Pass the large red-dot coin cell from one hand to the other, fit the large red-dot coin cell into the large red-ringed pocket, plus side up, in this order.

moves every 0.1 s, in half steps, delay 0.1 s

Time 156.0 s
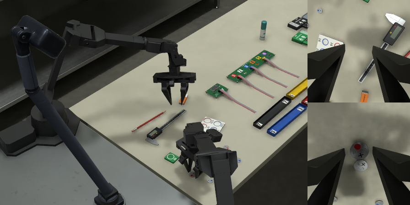C540 R526834553493600497441498581037 L512800608506595469402512518036

R502500503503502501483
hold
hold
L503494501
hold
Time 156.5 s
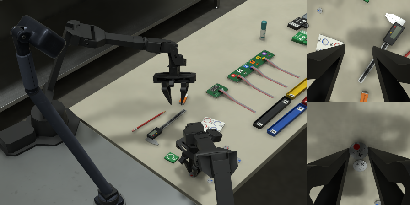C540 R526834553492600497442498581024 L512800608506595469402512518036

hold
R504492502503500501494 L503494501499498498500
R503462510511500503500 L506496494495490499500
R503426517517500506500 L512496488491480501500
R503400526525500511500 L517494481486468499500
R505378536531502514500 L519490477481462499500
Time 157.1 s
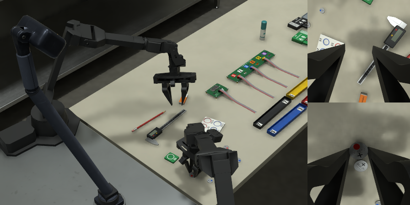C540 R526834552491600498441496581024 L512800607507594467401512512036

R509382555540502521500 L521482472479458496500
R513404566542504524500 L521474469478456494500
R517426580546504527500 L521474469478454494500
R521436592547504528500 L523470468478454494500
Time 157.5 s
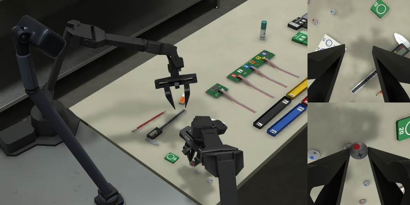C540 R527824559480597512443479579024 L515801603514590459401510488036

R522436601550504531500 L523468468478454494500
R522436605550506531500 L523466468477456493500
R522448601547506528500 L523466468477456493500
R520458590540506525500 L520468467477454493500
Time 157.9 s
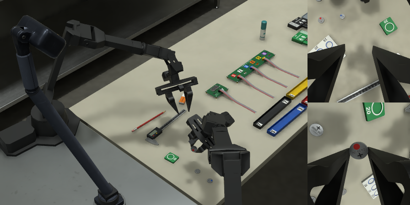C540 R529818572466588533450453572024 L518803598523585453407505463036

R518462578535504521500 L520476467478454494500
R516464563528504516500 L523486468479456496500
R511468551521504513500 L525502467481462499500
R509472539518504511500 L527514466486470499500
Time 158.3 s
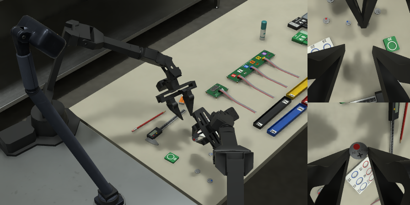C540 R531815582457577547457437564024 L521805594533580451419498442036

R505476529 L527516470
L525520476495490499500
L521516481
L521506485
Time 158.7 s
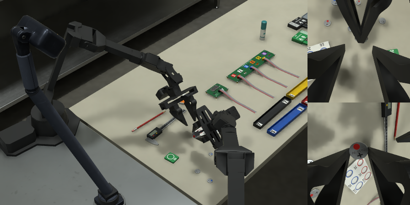C540 R531814585455574550460433562024 L524809590538578451425495434036

L519498489
hold
hold
hold
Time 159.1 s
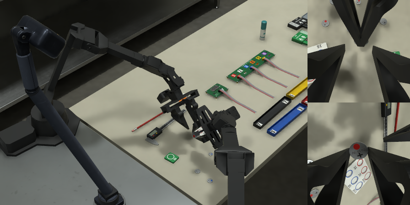C540 R531814585454574550460433562024 L525811589538578451425494434036

L515496489
L519508482498500497500
L521514476
L521512476
L521508481
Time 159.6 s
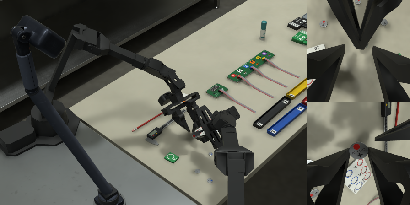C540 R531814585454574550460433562024 L526813587537578450425493434036

L519504484
L518500487
L516496491500500496486
L515492494
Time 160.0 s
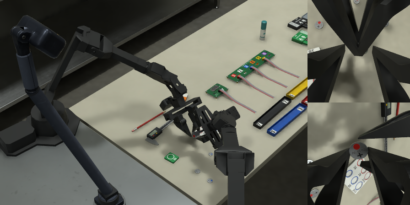C540 R531814585455574550460433562024 L527817584537578450425493434036

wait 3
L512486497500500496497
hold
hold
R503478510506500499511 L510486497
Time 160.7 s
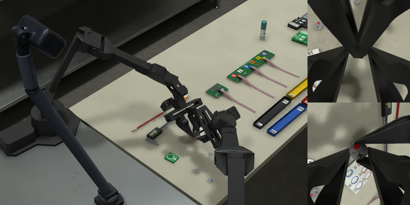C540 R531815585455574550460433562024 L528817584537578450425493434024

hold
hold
hold
R505460504
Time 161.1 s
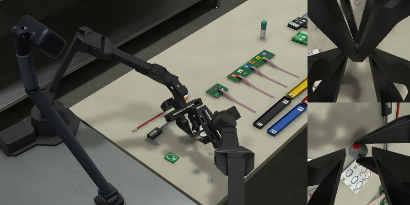C540 R531815585455574550460433562035 L528817584537578450425493434024

R510426494509500499500
R519398482511500498500
R530370471
R541354462515500498500 L511488507
R550362447 L514490524
